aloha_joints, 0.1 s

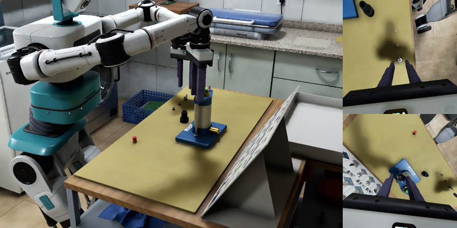R joints 105 4 -88 52 -79 101 -162, 553 -30 191, 0 0 -100, -53 85 0, 46. L joints 109 66 -107 109 -83 88 122, 423 330 80, 0 0 -100, -99 17 0, 39. Torso joints 321. Base. Camera 821 -1281 713, -25 87 -42, 96 28 1
[1.908, 1.153, -1.876, 1.910, -1.440, 1.529, 2.138, 0.30, 1.833, 0.064, -1.538, 0.910, -1.387, 1.771, -2.835, 0.36, 0.321, 0.000, 0.000, 0.000]

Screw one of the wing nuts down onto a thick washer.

[1.908, 1.153, -1.876, 1.910, -1.440, 1.529, 2.138, 0.30, 1.832, 0.064, -1.538, 0.911, -1.388, 1.771, -2.847, 0.04, 0.321, 0.000, 0.000, 0.000]
